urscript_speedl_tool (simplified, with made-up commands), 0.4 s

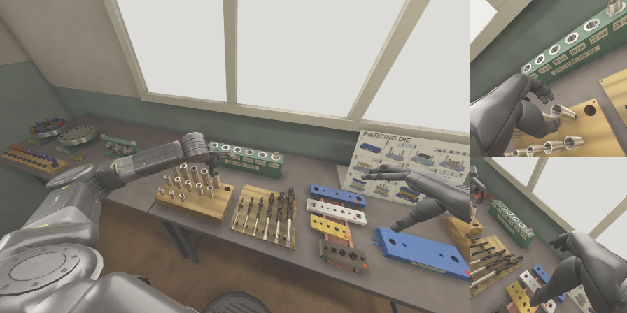R 337 312 207, -18 93 33, -13 -36 92, 96, tips 15 -12 123, 21 106 124, 4 106 125, -13 107 122, -28 104 102. L -86 471 458, 0 100 0, -14 0 -99, 36, tips 15 -21 124, 24 -72 126, 6 -72 125, -10 -40 66, -21 -39 60. Base. Head 21 41. Camera 626, 0 65 76, 100 0 0

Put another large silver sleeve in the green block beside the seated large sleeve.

right: speedl(in_tool([0.000, 0.000, 0.000, 0.00, 0.00, 0.00]), a=5)
right: rq_move(0)
right: set_thumb([0.000, 0.000, 0.000])
right: set_index([0.000, 0.000, 0.000])
right: set_middle([0.000, 0.000, 0.000])
right: set_ring([0.000, 0.000, 0.000])
right: set_little([0.000, 0.000, 0.000])
left: speedl(in_tool([0.001, 0.000, 0.042, 0.00, 0.00, 0.00]), a=5)
left: rq_move(176)
left: set_thumb([0.000, -0.012, 0.000])
left: set_index([0.000, 0.014, 0.000])
left: set_middle([0.000, 0.012, 0.000])
left: set_ring([0.000, 0.000, 0.000])
left: set_little([0.000, 0.000, 0.000])
set_base([0.000, 0.000, 0.000])
set_head([0.00, 0.00])
